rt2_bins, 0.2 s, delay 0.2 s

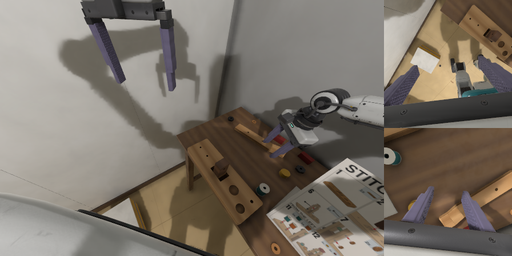R 539 -217 98, 5 16 -99, 95 30 10, 60. L 408 209 406, 0 0 -100, 0 -100 0, 128. Base. Head 15 47. Camera 147 21 559, 66 18 -73, 26 -97 0

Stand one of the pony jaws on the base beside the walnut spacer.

0 141 106 122 143 134 72 135 128 128 128 128 128 128 0 128 128 128 128 128
